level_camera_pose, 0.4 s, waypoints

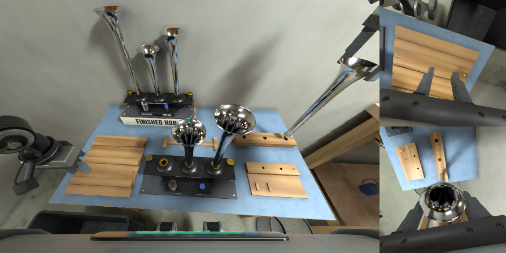R 433 159 323, 0 100 0, 0 0 100, 79. L -365 418 148, 0 100 0, -100 0 -2, 36. Base. Head 0 52. Camera 517, 0 78 62, 100 0 0
R608540331500600500500500600079 L409605287500600500400500498036 B500500500 E500500

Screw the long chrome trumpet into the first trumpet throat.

R583536334500600500456500590073
